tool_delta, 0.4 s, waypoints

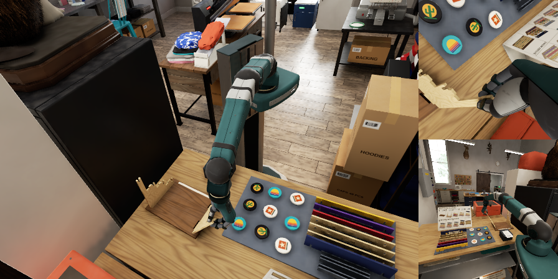R -89 779 426, -63 78 3, 70 58 -42, 0, tips 16 39 124, 22 54 125, 8 54 124. Base. Camera 1845, -9 68 73, 99 13 0

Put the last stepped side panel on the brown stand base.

R502499507500500500499t502523490i498489495m498490495 B500500500
